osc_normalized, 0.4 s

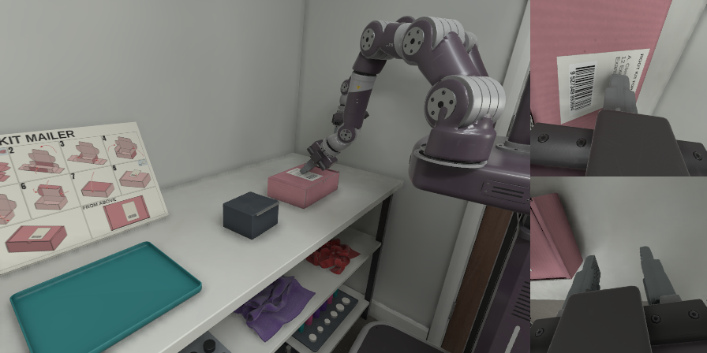R 491 -262 151, 4 14 -99, -2 -99 -14, 50. L 507 -16 87, 67 -2 -74, 74 -2 67, 0. Base. Camera 11 887 423, 56 -75 -34, -79 -61 4

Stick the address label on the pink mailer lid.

[0.002, -0.002, -0.002, 0.000, 0.000, 0.000, -0.06, 0.065, 0.000, 0.070, 0.000, 0.000, 0.000, 1.00, 0.000, 0.000, 0.000]
